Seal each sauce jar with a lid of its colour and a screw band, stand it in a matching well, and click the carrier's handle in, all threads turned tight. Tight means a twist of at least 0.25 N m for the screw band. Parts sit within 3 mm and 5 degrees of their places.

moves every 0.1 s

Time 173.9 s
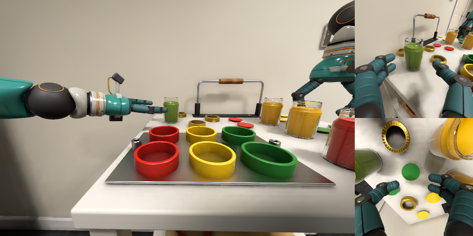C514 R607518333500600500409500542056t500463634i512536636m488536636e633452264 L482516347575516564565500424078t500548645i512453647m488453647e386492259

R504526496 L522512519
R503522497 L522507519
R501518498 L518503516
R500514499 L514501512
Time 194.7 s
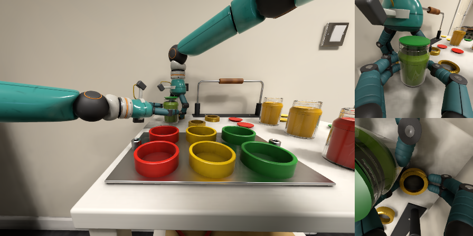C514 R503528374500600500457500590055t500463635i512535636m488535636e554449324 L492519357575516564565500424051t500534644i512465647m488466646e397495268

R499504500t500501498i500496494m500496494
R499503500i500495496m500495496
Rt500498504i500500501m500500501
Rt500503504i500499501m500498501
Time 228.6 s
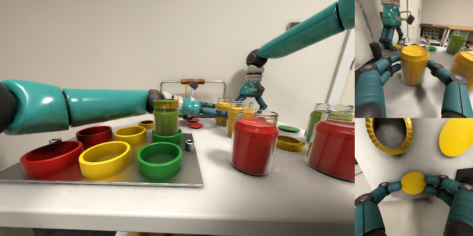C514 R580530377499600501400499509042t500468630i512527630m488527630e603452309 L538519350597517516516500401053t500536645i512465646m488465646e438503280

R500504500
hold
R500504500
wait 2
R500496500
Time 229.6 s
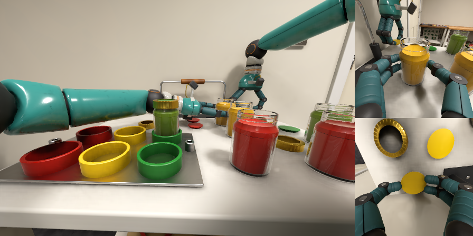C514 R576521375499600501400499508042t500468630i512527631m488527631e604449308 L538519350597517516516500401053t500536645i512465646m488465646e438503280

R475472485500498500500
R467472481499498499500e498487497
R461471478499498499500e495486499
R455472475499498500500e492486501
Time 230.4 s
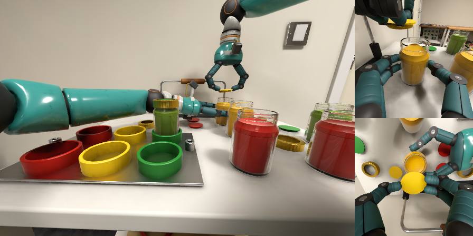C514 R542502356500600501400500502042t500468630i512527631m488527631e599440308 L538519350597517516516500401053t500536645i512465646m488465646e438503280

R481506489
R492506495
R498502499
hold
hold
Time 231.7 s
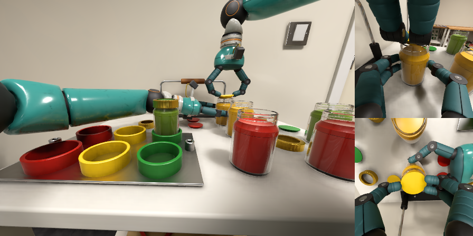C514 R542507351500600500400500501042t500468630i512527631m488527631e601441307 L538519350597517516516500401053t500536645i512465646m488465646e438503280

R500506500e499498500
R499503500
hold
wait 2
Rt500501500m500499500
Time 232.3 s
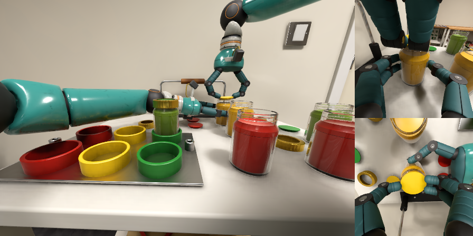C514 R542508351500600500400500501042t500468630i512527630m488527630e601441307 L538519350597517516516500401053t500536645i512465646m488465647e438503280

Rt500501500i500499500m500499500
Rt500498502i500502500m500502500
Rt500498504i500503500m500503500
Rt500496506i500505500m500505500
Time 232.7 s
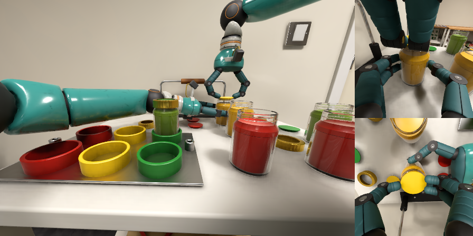C514 R542508351500600500400500501044t500466632i512528630m488528630e601441307 L538519350597517516516500401053t500536645i512465646m488465647e438503280

Rt500496507i500510508m500509507
Rt500497503m500508507
Rt500498501
hold
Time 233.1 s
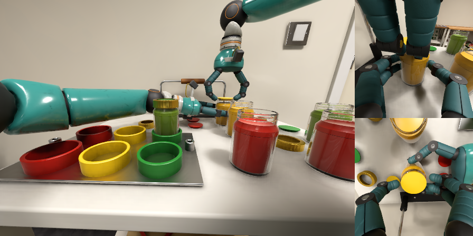C514 R542508351500600500400500501058t500463637i512538638m488537637e601441307 L538519350597517516516500401053t500536645i512465646m488465646e438503280

hold
Ri500499500
hold
hold
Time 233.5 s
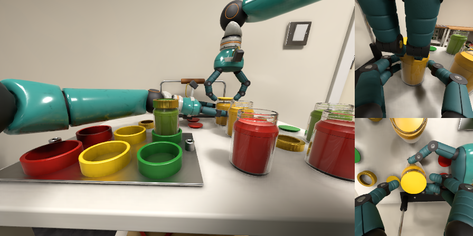C514 R542508351500600500400500501058t500462637i512538638m488537637e601441307 L538519350597517516516500401053t500536645i512465646m488465646e438503280

hold
R500486500t500496504i500504504m500504505 Lt500480494i500515497m500515497
R498472500500503500500 Lt500465487i500527493m500527493
R490467502501516500500t500497504i500503504 Lt500455479i500536488m500536488
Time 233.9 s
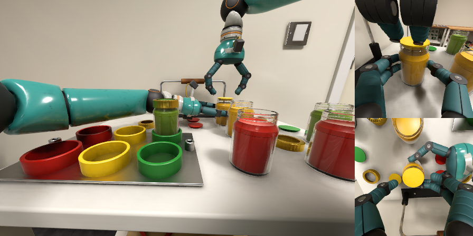C514 R541501351500600500400500506066t500458640i512541642m488541642e600439307 L538519350597517516516500401051t500534645i512466646m488466646e438503280

R480470505500531500500
R473475507500542500500e475486510 Li500537487m500537487
R469479508500549500500e471486511
R467483508500552500500e469486510 Li500537488
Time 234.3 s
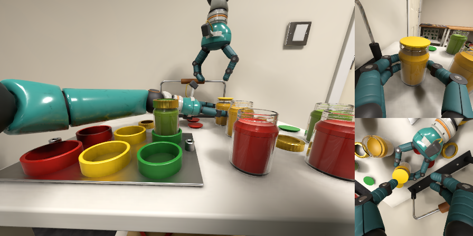C514 R529490354500600500424500565066t500458642i512541643m488541642e591434310 L538519350597517516516500401050t500533644i512466646m488466646e438503280

R467487508500553500500e468487509
R467490508500553500500e468490508
R467492508500553501500e468492508
R468497508500553501500e469493506
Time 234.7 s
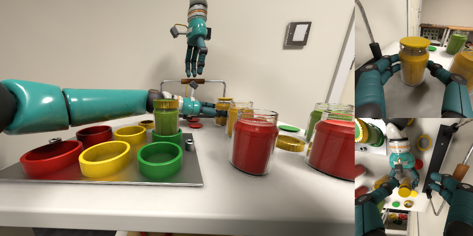C514 R515486358500600500492500600066t500458642i512541643m488541642e577430314 L538519350597517516516500401050t500533644i512466646m488466646e438503280

R468500509501553500500e466493505
R467506508500552500500e465497505
R467511508500552500500e466501505
R469523508500550500500e468507506
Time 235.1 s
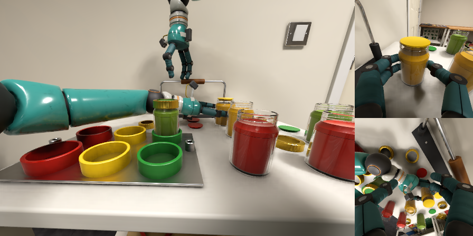C514 R501490362500600500564500577066t500458642i512541643m488541642e561428316 L538519350597517516516500401050t500533644i512466646m488466646e438503280

R472533508501545501500e472510506
R480542505501533501500
R488547503500520500500
R495544501500509500500
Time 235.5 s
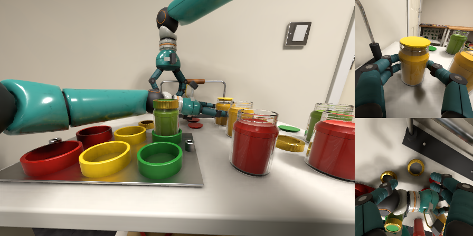C514 R494508364501600499590500544066t500458642i512541643m488541642e552435320 L538519350597517516516500401050t500533644i512466646m488466646e438503280

R498535501
R500518500
R500506500
hold
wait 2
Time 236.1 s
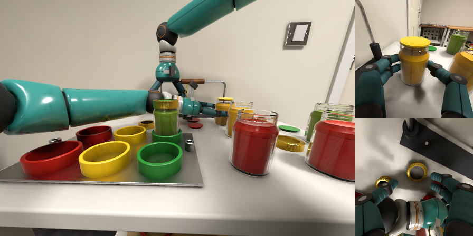C514 R493515364500600500590500543066t500458642i512541643m488541642e551439321 L538519350597517516516500401050t500533644i512466646m488466646e438503280

R501495501500497500500
R503492502500492500500
R504497503500485500500e503500500
R505505504500481500500e501502501
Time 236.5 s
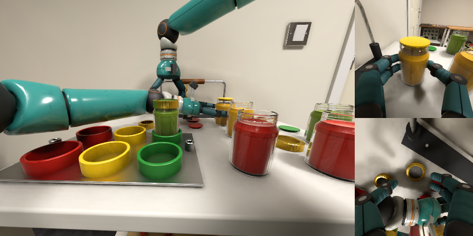C514 R494513364500600500584500554066t500458642i512541643m488541642e552439321 L538519350597517516516500401050t500533644i512466646m488466646e438503280

R504506503500487500500
hold
hold
hold
hold
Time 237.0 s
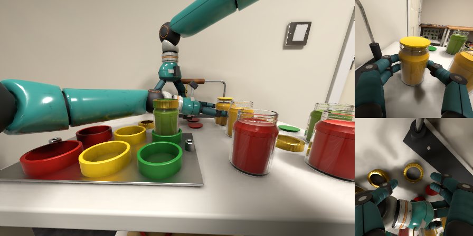C514 R495515365500600500578500563066t500458642i512541643m488541642e553439321 L538519350597517516516500401050t500533644i512466646m488466646e438503280

R500511500
R500521501
R500524501 Lt500458481i500536488m500536488
R500519501
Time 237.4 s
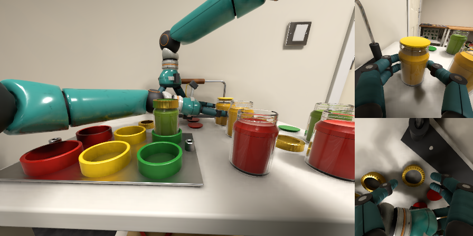C514 R495521365500600500578500563066t500458642i512541643m488541642e552443322 L538519350597517516516500401050t500533644i512466646m488466646e438503280

R501516500
R500513500
R500508500
hold
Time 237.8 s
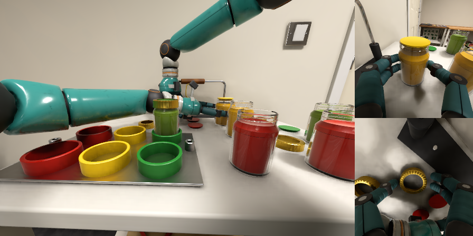C514 R495527365500600500578500563066t500458642i512541643m488541642e552446323 L538519350597517516516500401050t500533644i512466646m488466646e438503280

hold
R500501500t500502497i500496494m500495494
R500503500t500505493i500495493m500494493
R500505500i500495493
R500506500t500503495i500496493m500496493
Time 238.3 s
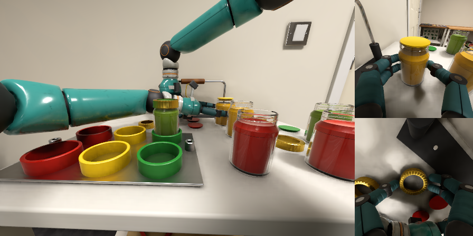C514 R496528365500600500578500563056t500462636i512536636m488535636e552446323 L538519350597517516516500401050t500533644i512466646m488466646e438503280

R500505500t500502497i500495494m500496494
R500504500t500501500i500495496m500498498
Rt500496506i500495498m500501502
Rt500502503i500499500m500497500
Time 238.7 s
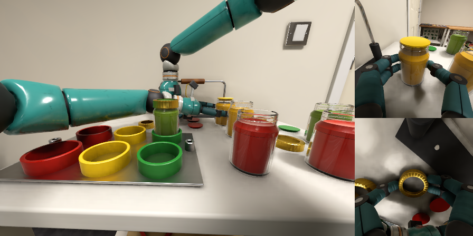C514 R495529365500600500578500563053t500463635i512532631m488534633e552447324 L538519350597517516516500401050t500533644i512466646m488466646e438503280

Rt500508502i500496500m500493498
Rt500513498i500494499m500490496
R500501500m500492498
R501492501t500513494i500492497m500491496
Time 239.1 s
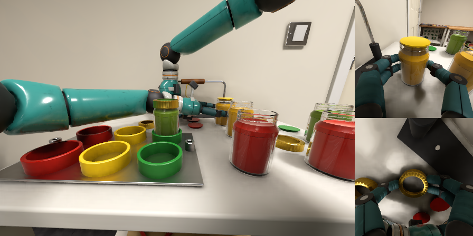C514 R495529365499600500578500563050t500464637i512531631m488532632e552447324 L538519350597517516516500401050t500533644i512466646m488466646e438503280

R501481501
R501467500e502481495
R501458499500497500500i500493498m500491497e502476493
R504451498500487500500
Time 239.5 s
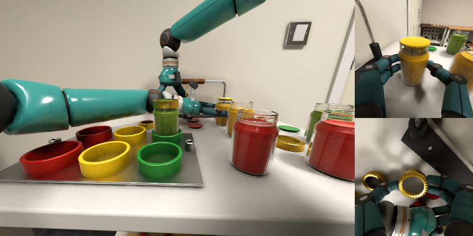C514 R496517365500600500577500564050t500464635i512530631m488532631e553440322 L538519350597517516516500401050t500533644i512466646m488466646e438503280

R509448497500474499500
R514454495500461499500
R516464494500452500500e520488494
R517474494500448500500e519491495
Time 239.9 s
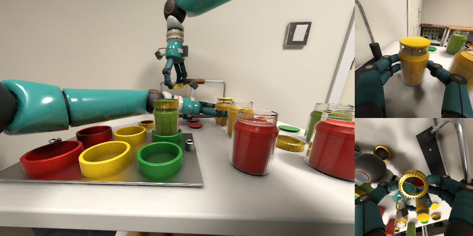C514 R501497363500600500534500594050t500464635i512531631m488532631e560433319 L538519350597516516516500401050t500533644i512466646m488466646e438503280

R517480493500446499500
R518485493500446499500t500512496m500492498
R517489494499447499500e519501497
R517491494499446499500e518500496
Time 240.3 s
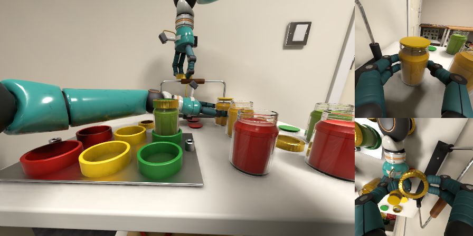C514 R508490360500600500457500590050t500464635i512531631m488532631e568432317 L538519350597517516516500401050t500533644i512466646m488466646e438503280

R517492493500446500500e518501497
R517495493500447500500e520503496
R518496494500447499500e518504497
R517498494500446499500e517505497
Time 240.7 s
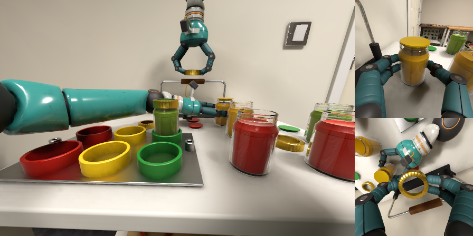C514 R516487357500600500405500532050t500464635i512531631m488532631e577433316 L538519350597517516516500401050t500533644i512466646m488466646e438503280

R517499494499446500500e518505496
R517500494499447500500e517505496
R517501494500447500500e518505495
R517503493500446499500e517506495
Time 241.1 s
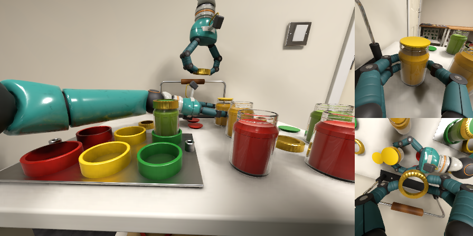C514 R523488355500600500411500455050t500464635i512531631m488532631e584435314 L538519350597517516516500401050t500533644i512466646m488466646e438503280

R517503493500446499500e517505494
R518505494500446500500
R517507494500446500500
R517509494500447500500
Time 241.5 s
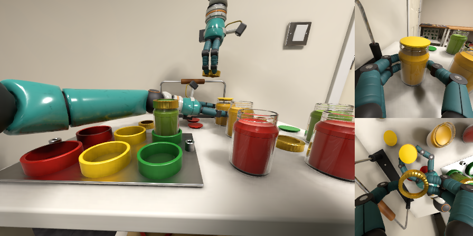C514 R531490352500600500470500405050t500464635i512531631m488532631e592438312 L538519350597517516516500401050t500533644i512466646m488466646e438503280

R517511494500446500500e517506492
R517516494500446500500t500512495m500492499e518506491
R516522494500450500500e516509493
R511527496500465500500e512509495
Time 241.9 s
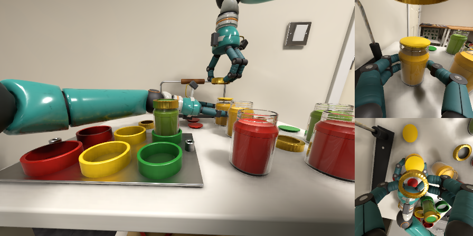C514 R538496349500600500546500411050t500465634i512531631m488533632e599442308 L538519350597517516516500401050t500533644i512466646m488466646e438503280

R506528497500481500500
R502518499500492500500
R500506500
hold
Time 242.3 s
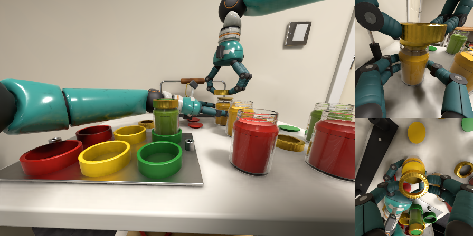C514 R539504348500600500561500421050t500465634i512531631m488533632e601444308 L538518350597517516516500401050t500533644i512466646m488466646e438503280

hold
hold
hold
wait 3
R505501504501500499500
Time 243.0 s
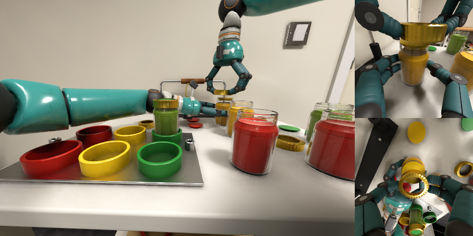C514 R540504348500600500561500420050t500465634i512531631m488533632e601444308 L538519350597517516516500401050t500533644i512466646m488466646e438503280

R509502507
R509503506501500499500
R506503504501500499500
R503503502
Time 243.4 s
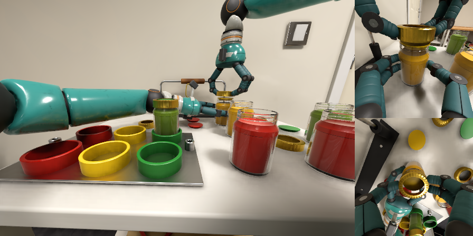C514 R543505351501600502561500421050t500465634i512531631m488533632e602445307 L538519350597517516516500401050t500533644i512466646m488466646e438503280

R501504501
R500506500
R500508500
R500507500
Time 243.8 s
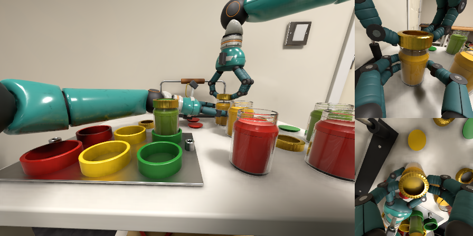C514 R543508351501600502561500421050t500465634i512531631m488533632e602445308 L538518350597517516516500401050t500533644i512466646m488466646e438503280

R500506500500504499500
R500504499500524499500
R501503499500545500500i500493499
R501503499499556500500e499497500
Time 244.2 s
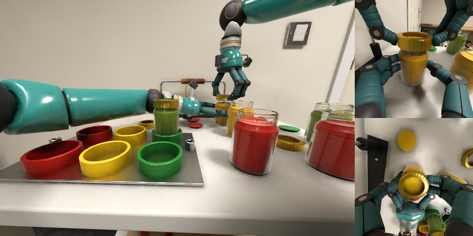C514 R543508351503600501521501402050t500465633i512531631m488533632e602446308 L537519350597517516516500401050t500533644i512466646m488466646e438503280

R501503499499558500500
R501503499500559500500
R501503499500559500500
R501503499499559500500e500497499
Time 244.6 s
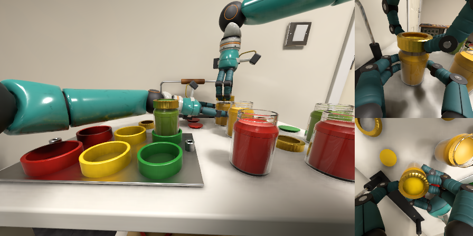C514 R543509350502600499440500420050t500465633i512531631m488533632e601445308 L538519350597516516516500401050t500533644i512466646m488466646e438503280

R501503499499559500500
R500503499500559500500
R500503500500559500500
R501503500499559500500e500497499
